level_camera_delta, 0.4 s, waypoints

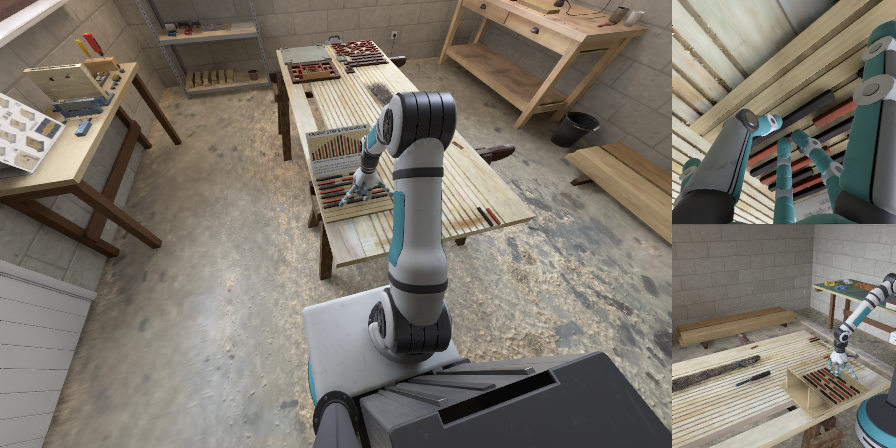R 122 742 650, 0 100 0, -25 0 97, 19, tips 0 -18 147, 113 -37 129, 11 14 147, -10 14 147, -112 -36 129. Base. Head -15 56. Camera 1538, 0 83 56, 100 0 0

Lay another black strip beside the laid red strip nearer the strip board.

R505519500500500500499t500500500i500500500m500500500r500500500l500500500 B500500500 E501500
